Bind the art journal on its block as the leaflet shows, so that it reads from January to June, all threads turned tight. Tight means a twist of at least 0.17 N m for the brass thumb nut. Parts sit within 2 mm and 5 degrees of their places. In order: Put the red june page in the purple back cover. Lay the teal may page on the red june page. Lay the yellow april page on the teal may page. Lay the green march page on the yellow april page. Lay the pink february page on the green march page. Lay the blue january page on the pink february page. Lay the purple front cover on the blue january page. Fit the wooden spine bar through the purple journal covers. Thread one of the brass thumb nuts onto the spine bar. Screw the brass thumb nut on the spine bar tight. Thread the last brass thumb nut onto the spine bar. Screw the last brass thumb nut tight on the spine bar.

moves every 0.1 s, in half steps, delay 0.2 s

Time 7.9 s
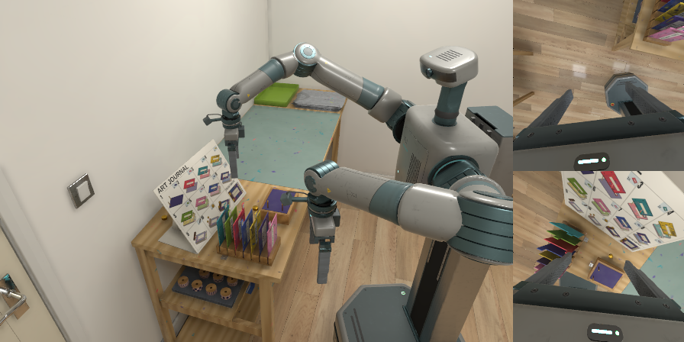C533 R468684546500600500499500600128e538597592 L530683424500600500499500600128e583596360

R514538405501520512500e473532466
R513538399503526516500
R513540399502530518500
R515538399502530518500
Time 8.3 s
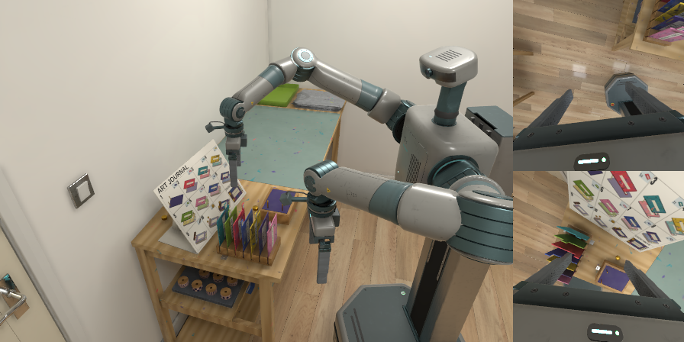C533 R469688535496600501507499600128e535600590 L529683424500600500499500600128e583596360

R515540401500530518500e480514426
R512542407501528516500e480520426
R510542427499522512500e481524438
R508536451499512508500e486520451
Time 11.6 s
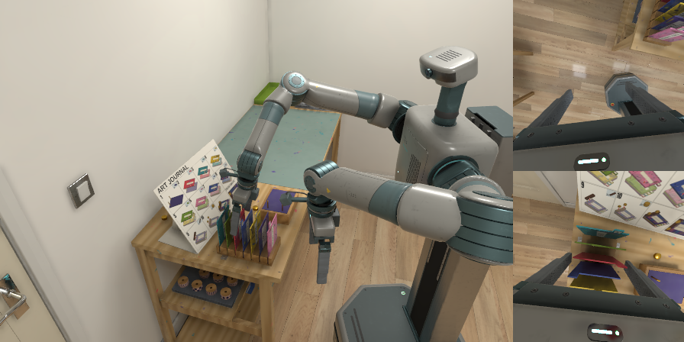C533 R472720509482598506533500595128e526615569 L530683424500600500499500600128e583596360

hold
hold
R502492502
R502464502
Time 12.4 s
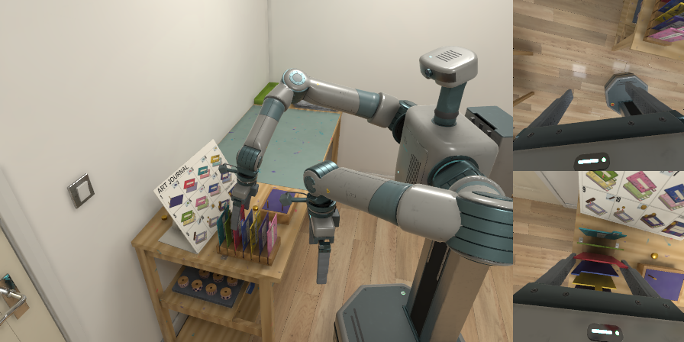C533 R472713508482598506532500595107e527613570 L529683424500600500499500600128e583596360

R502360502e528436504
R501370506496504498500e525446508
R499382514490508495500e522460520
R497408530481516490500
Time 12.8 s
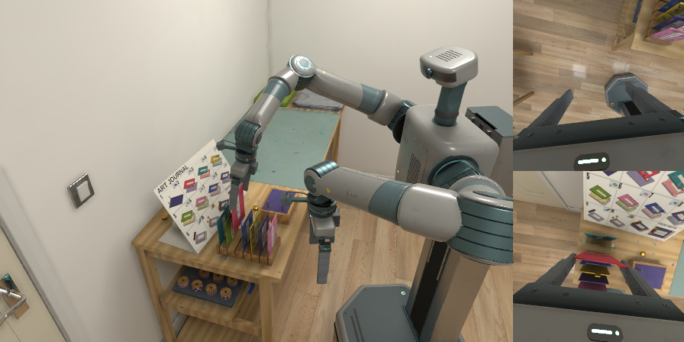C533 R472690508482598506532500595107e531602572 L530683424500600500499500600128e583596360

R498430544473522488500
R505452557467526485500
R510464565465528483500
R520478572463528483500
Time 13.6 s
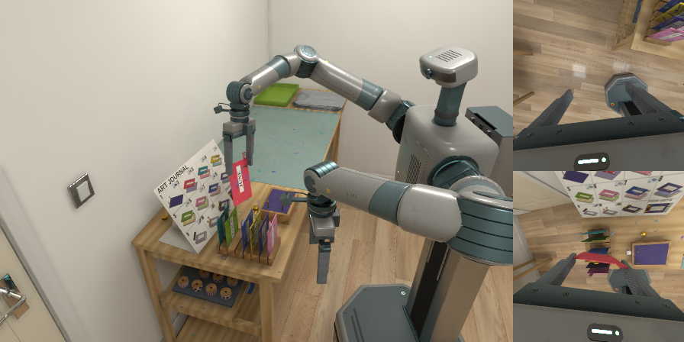C533 R475672525495597476557522579107e539600598 L530683424500600500499500600128e583597360

R536520577465528483500e545554612
R540526576464528481500e549564611
R542532574464526481500e555568607
R542536572463526483500
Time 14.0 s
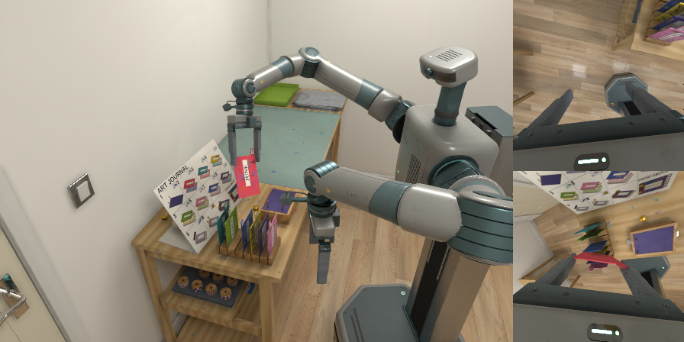C533 R480674538498590457572531562107e546607619 L530683424500600500499500600128e583597360

R542540570465528483500
R544542566465528483500
R547546564465528483500
R547550560465526483500
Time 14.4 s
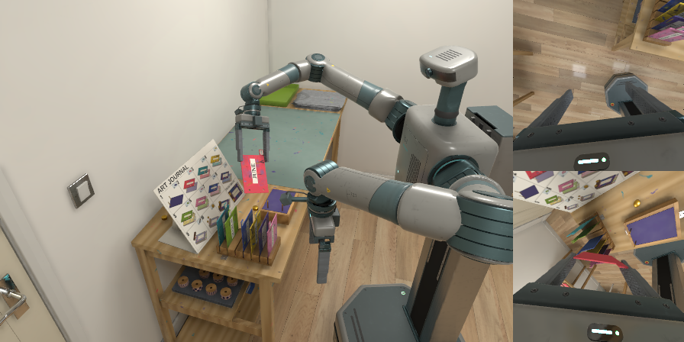C533 R487681550499579439584534543107e557619637 L530683424500600500499500600128e583596360

R547552558465526483500
R548556554463526483500
R550558552463528483500
R550562548463528483500
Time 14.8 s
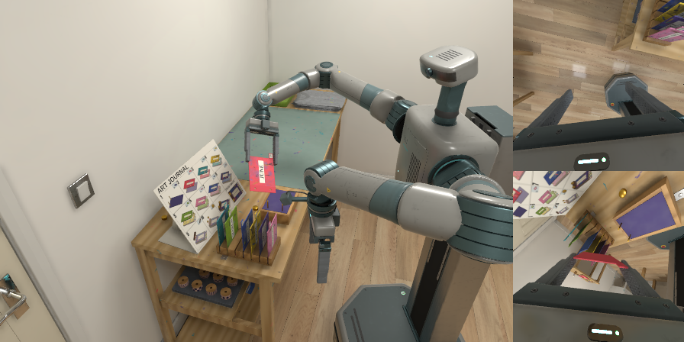C533 R495690561495565425592532521107e570632652 L530683424500600500499500600128e583596360

R550564544465528483500
R549566540465526483500
R549568534465526483500e566550526
R548572530465528483500e555544519
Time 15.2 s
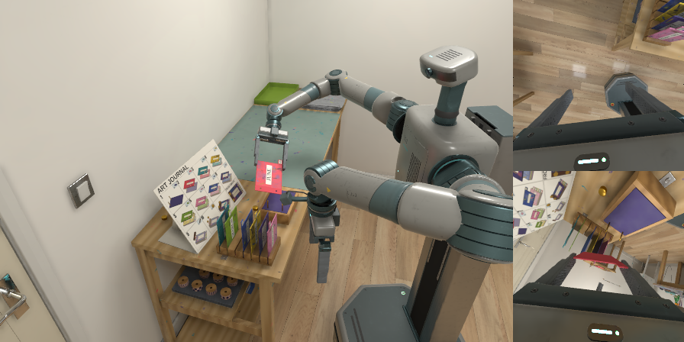C533 R503701569487549414597524499107e585644661 L530683424500600500499500600128e583596360

R546574526465528483500
R544576520465528483500
R541576514465526483500
R532568507473522488500
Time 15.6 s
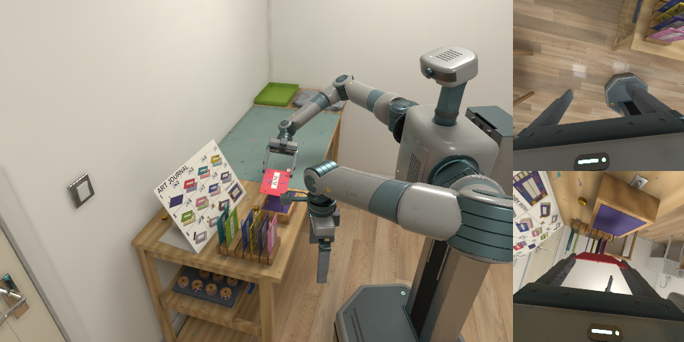C533 R511713574477532408597512480107e596652665 L530683424500600500499500600128e583597360

R520554504483514492500
R510532501492508495500
R506514499
hold
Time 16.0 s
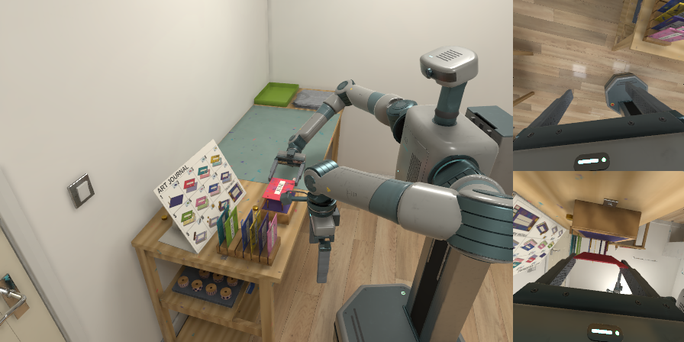C533 R515725576467520407594501467107e600660665 L530683424500600500499500600128e583597360

hold
hold
hold
hold
R500498496
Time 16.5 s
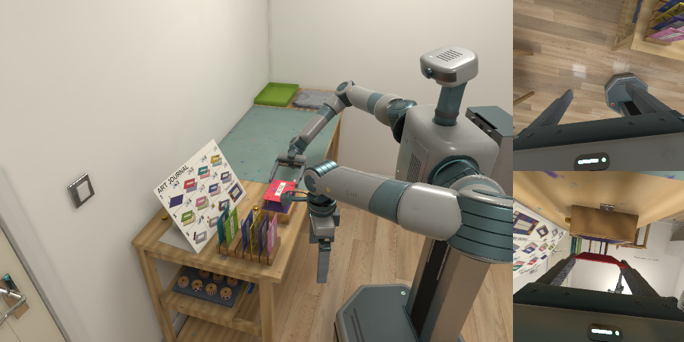C533 R516726576467519408594500466107e600661665 L530683424500600500499500600128e583597360

hold
hold
hold
R502498498
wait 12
R501498494
R499500490
R497504490
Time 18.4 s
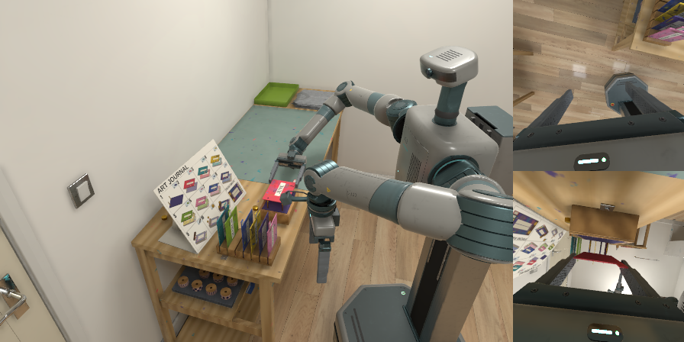C533 R516726575467519408594500466107e600661665 L530683424500600500499500600128e583597360

R499508494
R500510498
R502512498
R502512498
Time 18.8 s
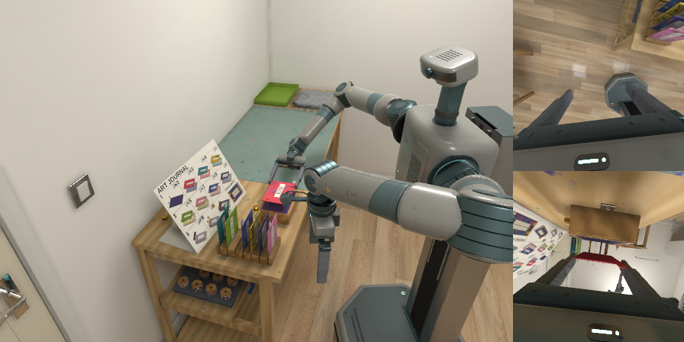C533 R515727574467519408594500466107e599661665 L530683424500600500499500600128e583597360

R502518498
R502530498504500500500
R502542498506500499500
R502538498
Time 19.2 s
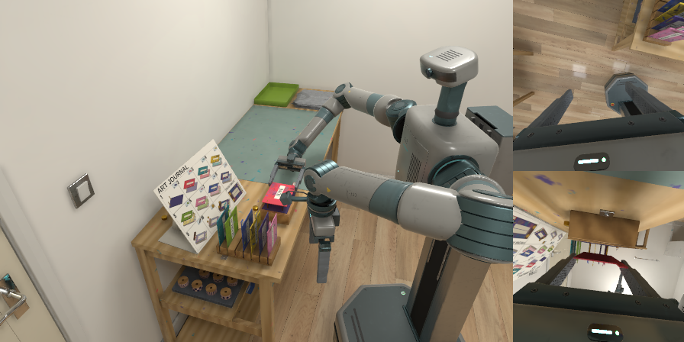C533 R515729574467519408594500466107e598663664 L530683424500600500499500600128e583597360

R502526500
hold
hold
R502496498502500500500
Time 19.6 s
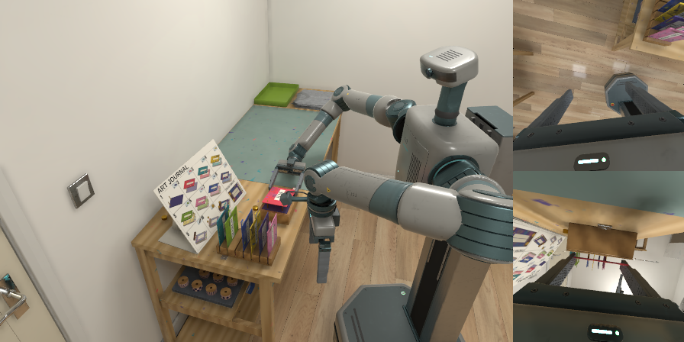C533 R515735574467521408594500466107e596665663 L530683424500600500499500600128e583597360

R502496498
hold
hold
R502498498508500497500e496482502
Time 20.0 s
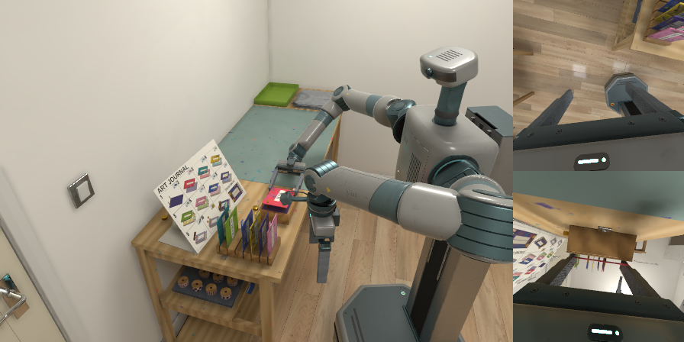C533 R515736574467523408594500466107e596665663 L530683424500600500499500600128e583597360

R502498498519498494500
R502498498527498492500
R502498500527500492521
R500498500518500496500
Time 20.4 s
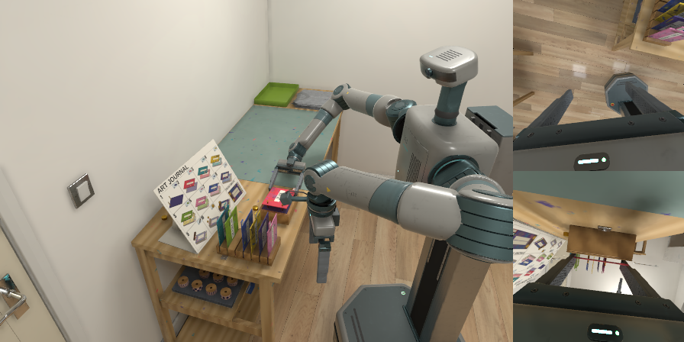C533 R515736574468527409594500466107e596663663 L530683424500600500499500600128e583596360

hold
hold
R502494498502500500500
R499478494506496503500
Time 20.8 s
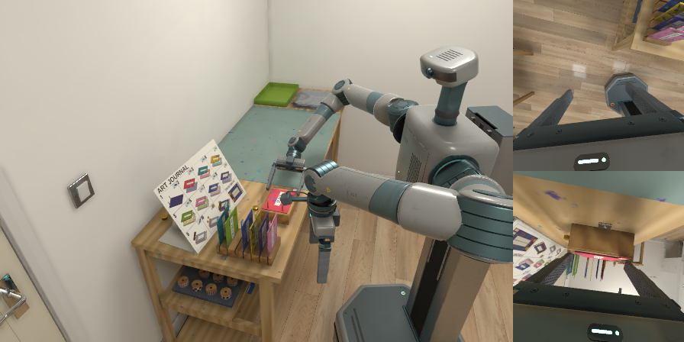C533 R515736574469539413594501467128e596658664 L530683424500600500499500600128e583596360

R495458490510492505500
R488444477517482510500
R481442468525476512500
R471444459531470515500
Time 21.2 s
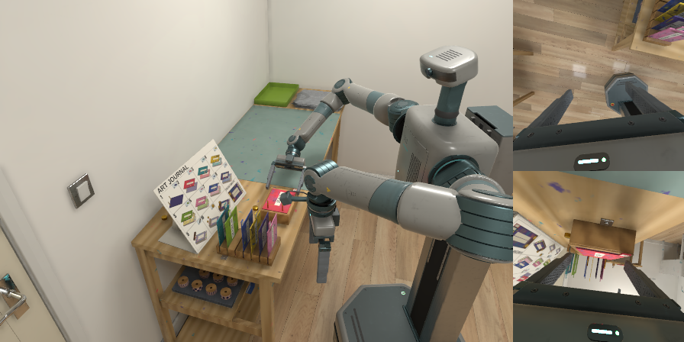C533 R514733573470541414595503469128e596656664 L530683424500600500499500600128e583596360

R466450457533470515500e424442473
R464454455533470515500e419438465
R464458453533470515500e411432456
R462460451533468515500e410438450
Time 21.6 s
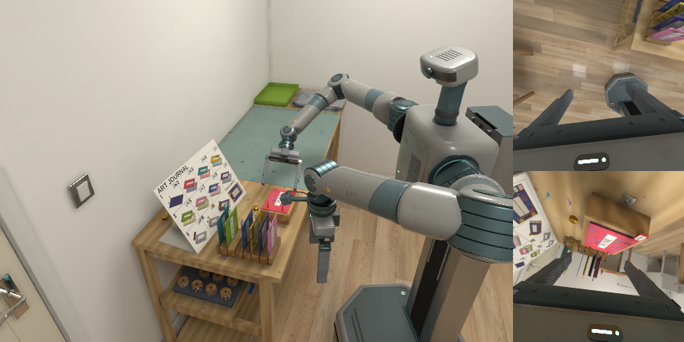C533 R510724567480552417598514485128e588649662 L530683424500600500499500600128e583596360

R460462450533468515500e412448446
R458466450533468517500
R456468448533470517500
R454470448533470517500
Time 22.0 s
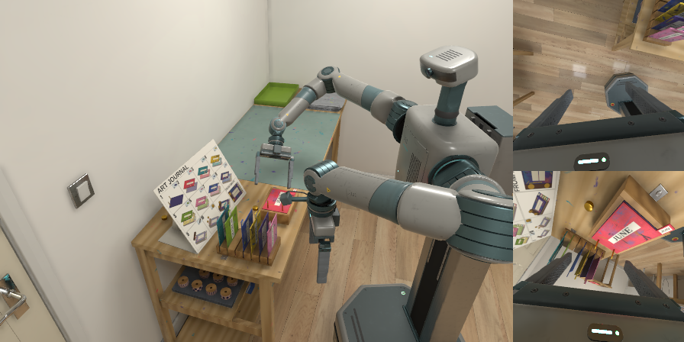C533 R503717559489566426597523507128e574638655 L530683424500600500499500600128e583596360

R454470448533470515500
R454472448533470515500
R454472448533470517500
R452474448533470517500
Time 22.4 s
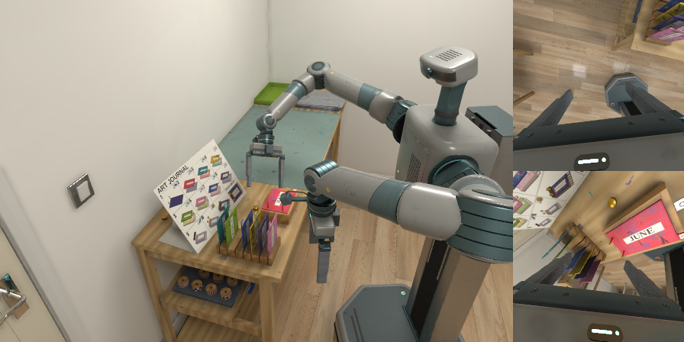C533 R495712551495579438591529530128e560628643 L530683424500600500499500600128e583596360

R452476450531470517500
R452476450531468517500
R450478450533468517500e441454389
R450478448533470517500e444456383
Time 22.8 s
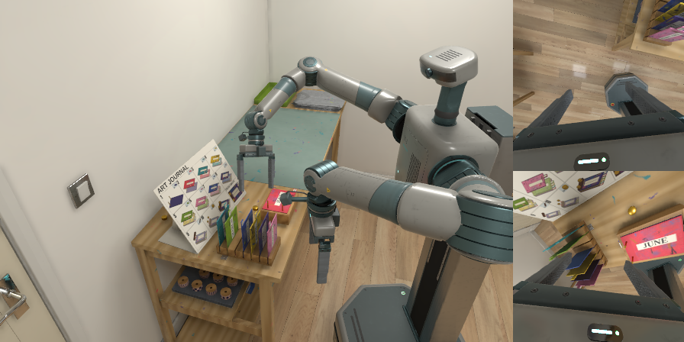C533 R487708542497589454581529551128e547619627 L530683424500600500499500600128e583596360

R448478447533470517500e450462381
R448480447533470517500e456470382
R448482449533470517500
R446484449533470517500
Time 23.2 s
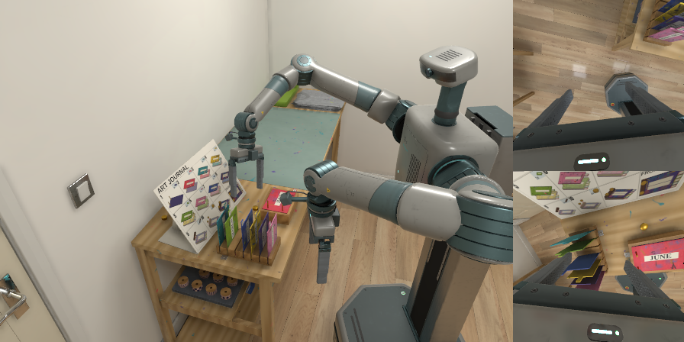C533 R478705533496596471567524570128e538611609 L529683424500600500499500600128e583596360

R446486449531470517500
R444490447531470517500
R446494447531470517500
R452502454529474515500
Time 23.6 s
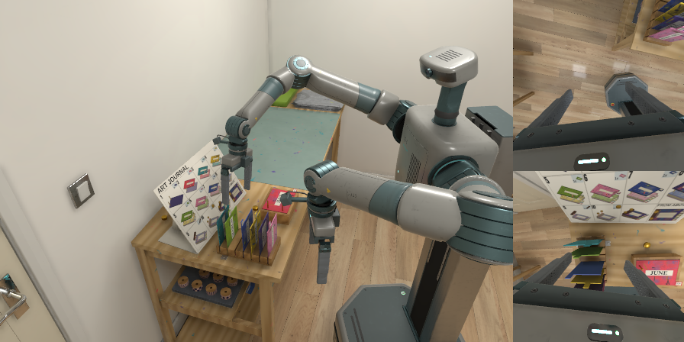C533 R468702524491599489551514585128e532607589 L530683424500600500499500600128e583596360

R463508465523478512500
R476514478513486507500e484532450
R487514491e488532479
R496510498502498502500e491528493
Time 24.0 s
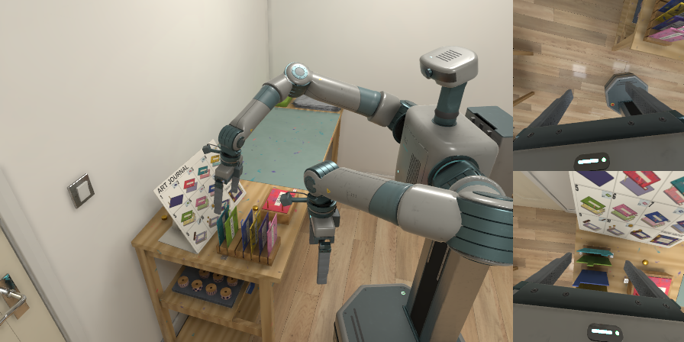C533 R459702515483599503535503593128e528609571 L530683424500600500499500600128e583596360

hold
hold
hold
hold
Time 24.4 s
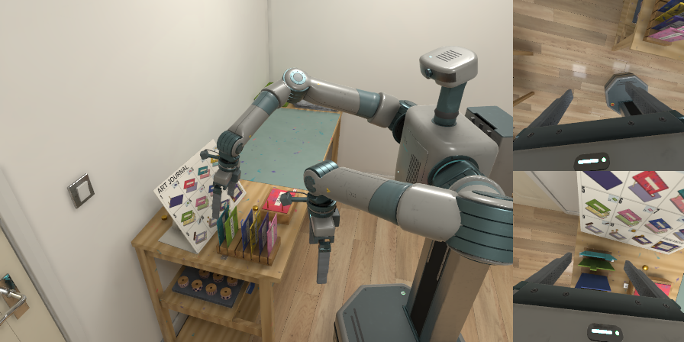C533 R457704514482598506532500595128e527612568 L529683424500600500499500600128e583596360

R502498502
R502498504
R501498506
hold
hold
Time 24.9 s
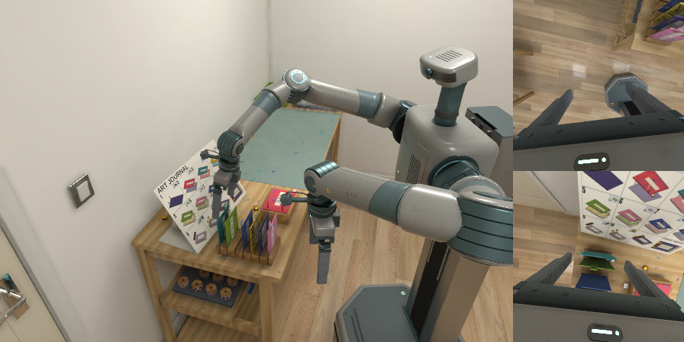C533 R457704513481598506532500595128e527612568 L530683424500600500499500600128e583596360

hold
R502518502
R502538502
R502556502
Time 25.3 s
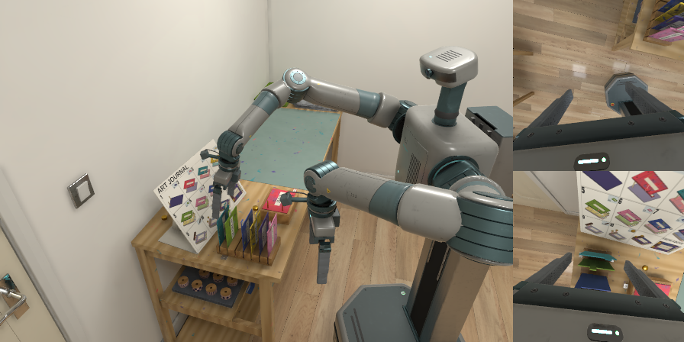C533 R457704514481598506532500595128e527612569 L530683424500600500499500600128e583596360

R502558500
R502556502
R504550500
R504532502
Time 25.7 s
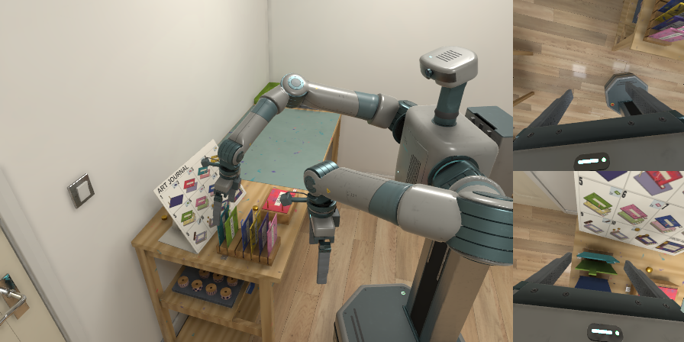C533 R457713514482598506532500595128e525617568 L529683424500600500499500600128e583596360

R502514502
R502502502
R502500502500500500467
hold
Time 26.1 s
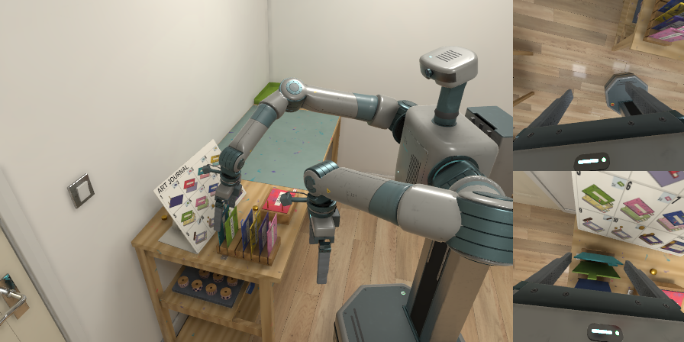C533 R457719514482598506532500595128e524621568 L530683424500600500499500600128e583596360

hold
hold
R502492502
R502466502
R502432502
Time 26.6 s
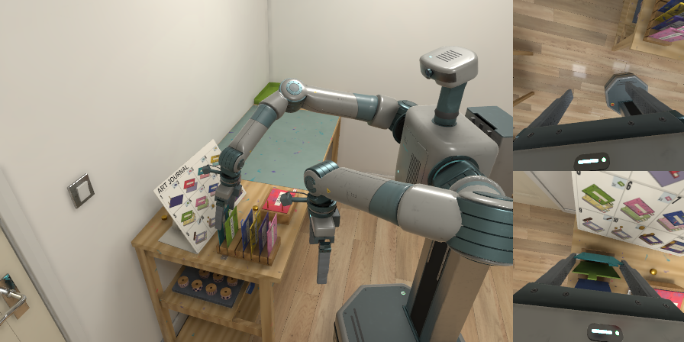C533 R457719514482598506532500595107e524621567 L530683424500600500499500600128e583596360

R504396502e516446503
R506374503e520436502
R506364503e522434500
R504362502498502500500e522442500
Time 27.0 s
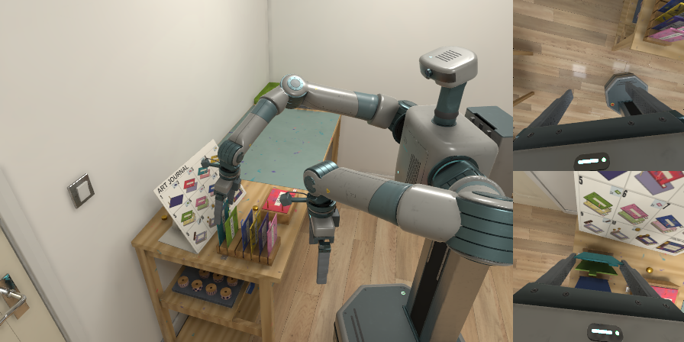C533 R457710514481598506532500595107e526616569 L529683424500600500499500600128e583596360

R501368506496504498500e520452502
R499380514492506497500e517460508
R502402526483512492500
R505426541473520488500
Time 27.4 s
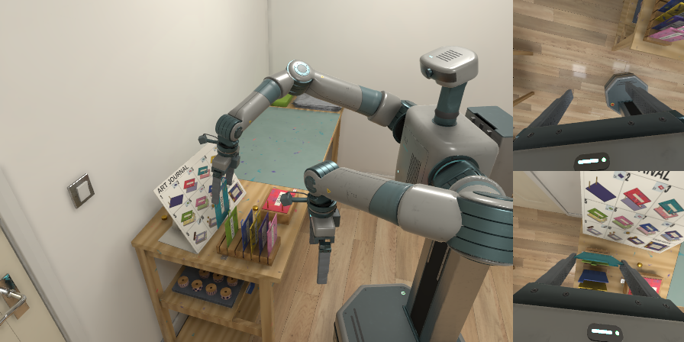C533 R457687514482598505533501594107e530604569 L530683424500600500499500600128e583596360

R511446553467526483500
R521460562465528483500
R531472565465526483500
R538480568465526483500
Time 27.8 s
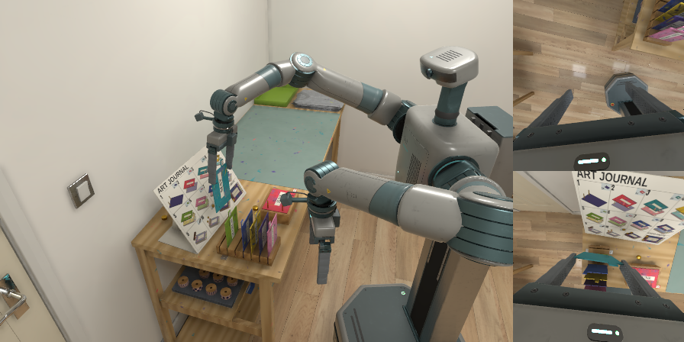C533 R458673519488599494543511590107e532601578 L530683424500600500499500600128e583596360

R542488568465526483500
R546498570465528483500e532526613
R548506570463528483500e538532616
R550512571463526483500
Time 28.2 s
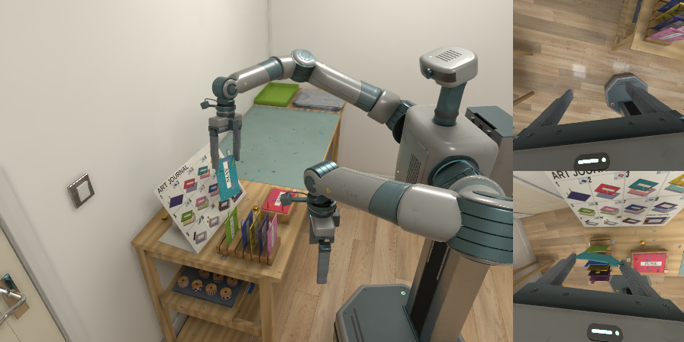C533 R463669530495597475558523578107e536603597 L530683424500600500499500600128e583596360

R554518569464526481500
R556522567466526481500
R557528565465526483500
R559534563465526483500
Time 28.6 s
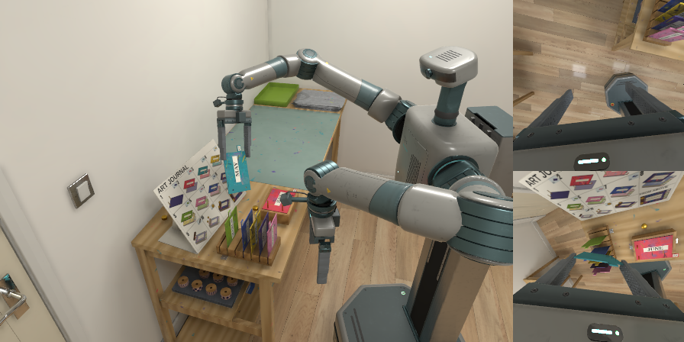C533 R471671542498590456572532562107e545609618 L530683424500600500499500600128e583597360

R559540561465526483500
R561542559465526483500
R561548557465526483500e575570585
R562552553465526483500e578568577
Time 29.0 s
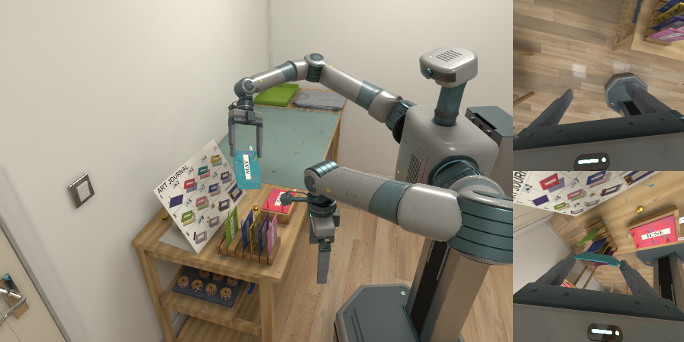C533 R481677553498579438584535542107e556619637 L530683424500600500499500600128e583597360

R562556551465526483500
R562558548465526483500
R562562544463526483500
R561566539463526483500
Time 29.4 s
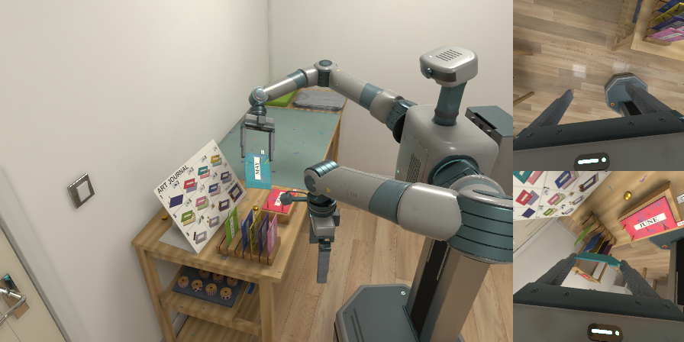C533 R491686563495565424592532521107e570631652 L530683424500600500499500600128e583596360

R559572535465526483500
R558574531465526483500
R556578527465526483500
R552580523465528483500
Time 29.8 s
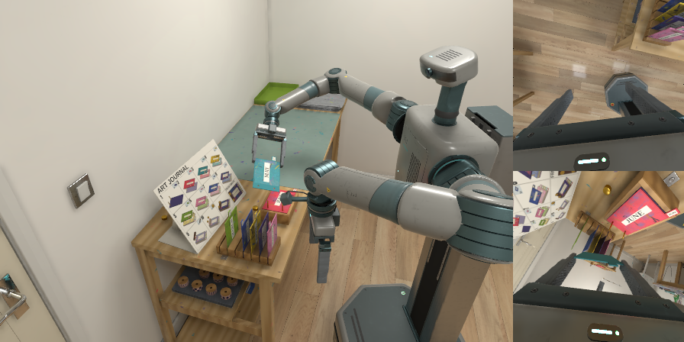C533 R501697570487548413597525500107e585644661 L530683424500600500499500600128e583596360

R549584516465528483500e541544512
R545584510467526483500
R536578505471522485500
R526566502477518488500
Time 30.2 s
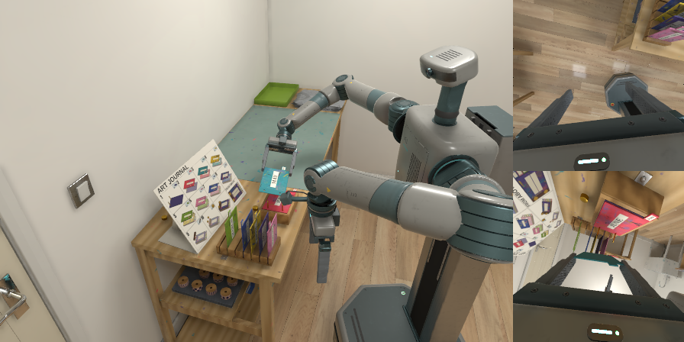C533 R510711574477531408597513480107e596653665 L530683424500600500499500600128e583596360

R516548499485512493500
R510530499
R504514498
hold
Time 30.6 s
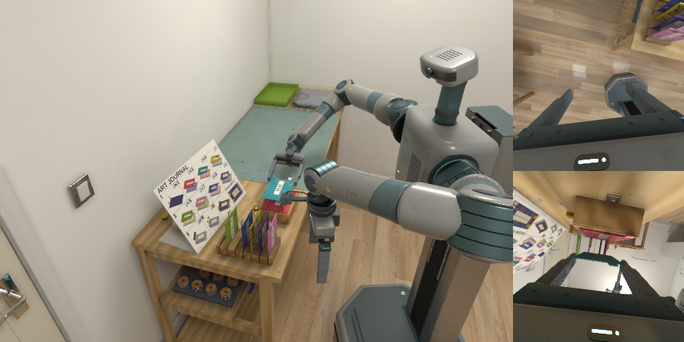C533 R515724575468519407595502468107e599659665 L530683424500600500499500600128e583596360

hold
hold
hold
hold
R502496496
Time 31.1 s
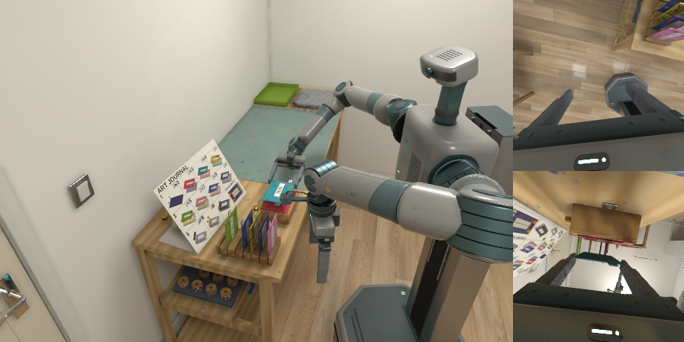C533 R515726575467518407594501467107e598661665 L530683424500600500499500600128e583596360

R503496494
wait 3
R504500504
R503500506502500500500
R503504506
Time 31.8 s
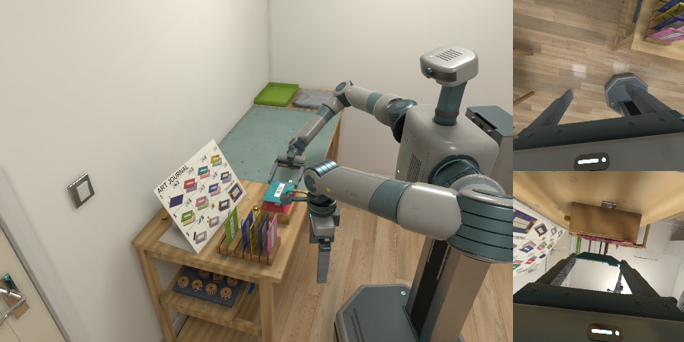C533 R515726574467518407594501467107e598661665 L530683424500600500499500600128e583596360

R504506502
R502510500
R502512500
R502514500
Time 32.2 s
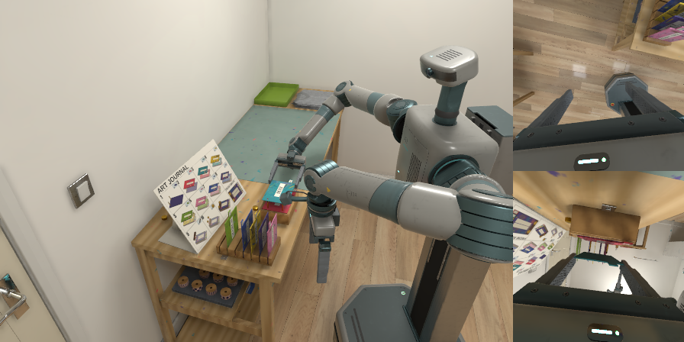C533 R515727575467519407594501467107e598660665 L530683424500600500499500600128e583596360

R502516500
R502528498504500500500
R502540498508500499500
R502536498510500499500
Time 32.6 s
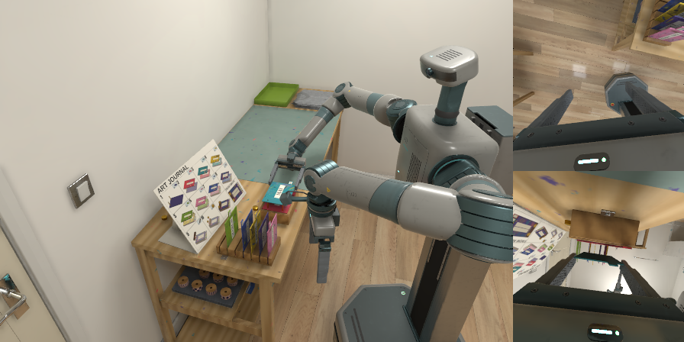C533 R515729575467518407594501467107e597662664 L530683424500600500499500600128e583596360

hold
R500504500
hold
hold
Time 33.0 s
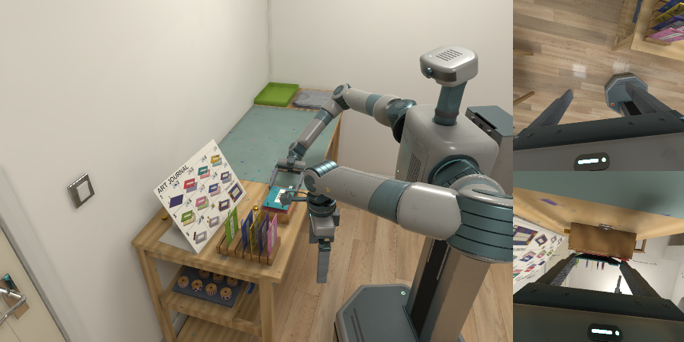C533 R515735575468522408594502467107e596664663 L529683424500600500499500600128e583596360

hold
R502498498504500498500
R502498498508500497521
hold
hold
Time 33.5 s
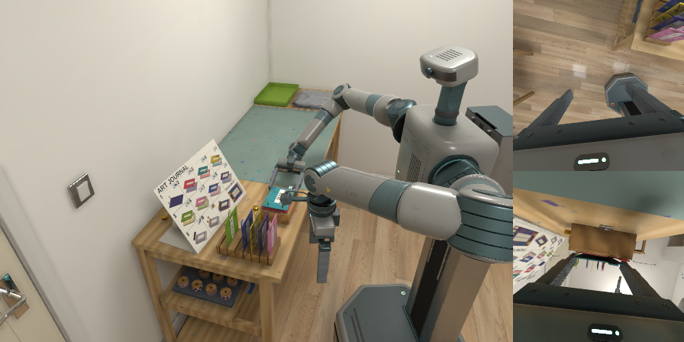C533 R515735575468523408594502467107e596663663 L530683424500600500499500600128e583596360

hold
R502494498502500500500
R501478494506496503500
R499458488512492505500
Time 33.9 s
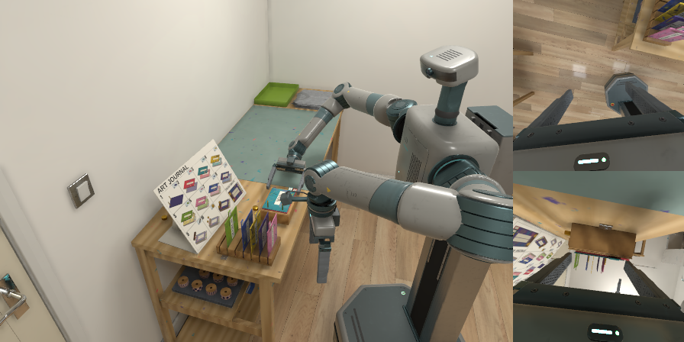C533 R515735575468527409594502467128e596662664 L530683424500600500499500600128e583596360

R496446476519484510500
R495444463527478512500e476452498
R492446453533472515500
R488450449535470517500
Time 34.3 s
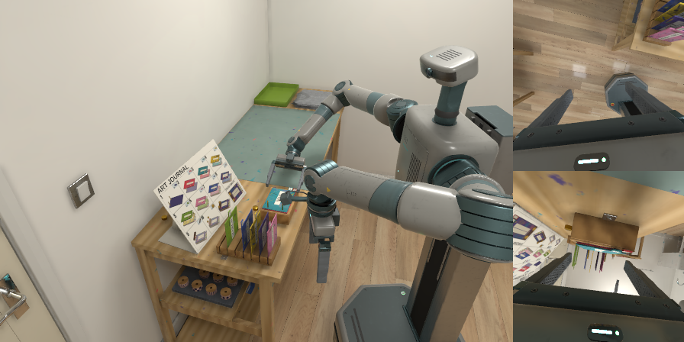C533 R515730573471531409596506471128e597659664 L530683424500600500499500600128e583596360

R487456445537470517500
R485460444537470517500
R485462442537470517500
R483464440535470517500
